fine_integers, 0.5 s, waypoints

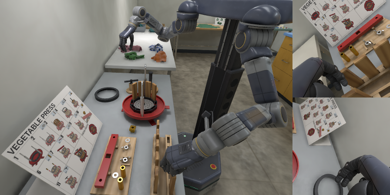R 397 -379 361, 0 0 -100, 97 26 0, 27, tips 15 26 125, 24 68 126, 6 68 125, -10 41 66, -21 39 60. L 521 367 175, 0 0 -100, -85 52 0, 23, tips 15 -28 125, 23 -66 126, 6 -65 125, -10 -40 66, -22 -39 60. Base. Camera 755 598 666, -38 -74 -55, -89 45 1
39672,-37878,36122,19160,24875,23,2727,1496,2562,12463,2386,6806,12570,621,6771,12529,-981,4051,6562,-2143,3894,5984,52139,36740,17495,-15398,27364,26,2263,1529,-2777,12455,2340,-6562,12579,632,-6518,12496,-1010,-4016,6602,-2162,-3861,5964,0,0,0

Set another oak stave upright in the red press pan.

39672,-37896,36117,19162,24877,28,2744,1509,2581,12468,2384,6801,12572,619,6817,12523,-984,4051,6573,-2081,3931,5906,52239,36707,14001,-15398,27367,24,1235,1529,-3378,12455,2340,-5962,12579,632,-6118,12596,-1014,-4026,6613,-2135,-3854,5961,-14,13,-1
